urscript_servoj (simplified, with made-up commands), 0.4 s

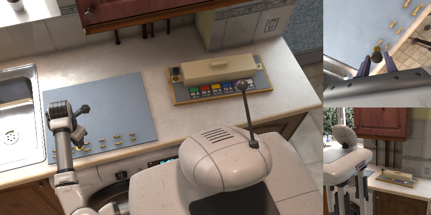R joints -100 99 81 104 78 96 40, 573 351 73, 1 -1 -100, -72 -69 0, 37. Torso joints 614. Base. Camera -58 200 1252, 49 -14 -86, -30 -95 -1
servoj([-1.7436, 1.7355, 1.4094, 1.8237, 1.3654, 1.6765, 0.7056])
rq_move(169)
set_torso([0.614])
set_base([0.000, 0.000, 0.0000])

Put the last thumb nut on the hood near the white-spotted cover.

rq_move(254)
set_base([0.000, 0.000, 0.0001])
